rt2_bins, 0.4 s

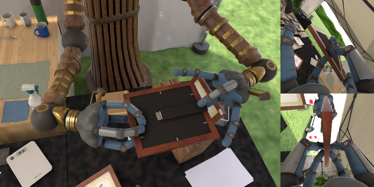R 908 -315 605, 56 82 11, 54 -45 71, 16, tips 0 -21 174, 15 0 170, 2 14 170, -18 -4 173. L 916 -126 608, 8 -100 -4, 17 -3 99, 10, tips 0 22 174, 127 0 171, 0 -8 169, -127 0 171. Camera 1116 -469 1154, -47 30 -83, 44 89 7

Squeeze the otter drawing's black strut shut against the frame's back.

0 128 128 128 128 128 128 253 128 128 128 128 128 128 128 128 128 128 128 128 128 128 128 128 128 128 255 128 127 129 123 128 130 127 128 129 132 128 130
